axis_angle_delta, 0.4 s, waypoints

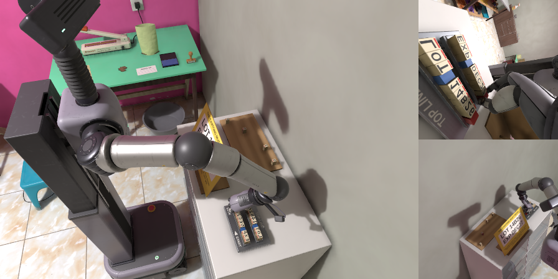R 434 -280 38, -1 35 -94, -100 -4 0, 2, tips 12 30 104, 13 51 105, 6 37 53, -8 36 47. Base. Camera 264 -672 899, 14 63 -76, 97 -23 -2

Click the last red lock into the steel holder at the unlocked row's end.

position: -0.1 -0.1 0.3; rotation: -0.22 -0.71 0.67 0.2; gripper: 0.0; thumb: 0.8 3.9 -2.5; index: 0.9 -3.8 -2.6; middle: 0.0 0.0 0.0; ring: 0.0 0.0 0.0
base: 0.0 0.0 0.0
